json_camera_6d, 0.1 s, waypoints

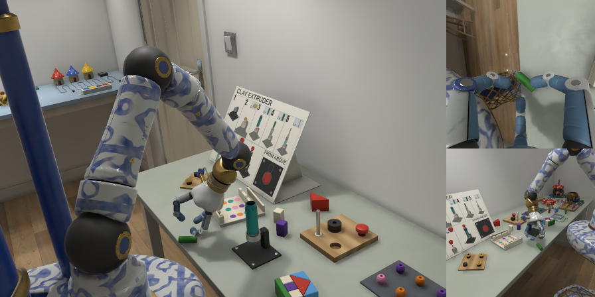R -92 209 1155, -50 76 42, 86 51 9, 37, tips 0 -26 132, 23 13 133, -23 13 132. Base. Camera 1494, -9 -91 -40
{"arm": {"position": [-0.092, 0.209, 1.155], "rotation": [0.148, -0.407, 0.902, 0.856, 0.509, 0.089], "gripper": 0.037, "thumb": [0.000, -0.026, 0.132], "index": [0.023, 0.013, 0.133], "middle": [-0.023, 0.013, 0.132]}, "base": [0.000, 0.000, 0.000]}

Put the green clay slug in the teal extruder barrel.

{"arm": {"position": [-0.097, 0.235, 1.159], "rotation": [0.154, -0.402, 0.902, 0.858, 0.508, 0.080], "gripper": 0.037, "thumb": [0.000, -0.026, 0.132], "index": [0.023, 0.013, 0.132], "middle": [-0.023, 0.013, 0.132]}, "base": [0.000, 0.000, 0.000]}
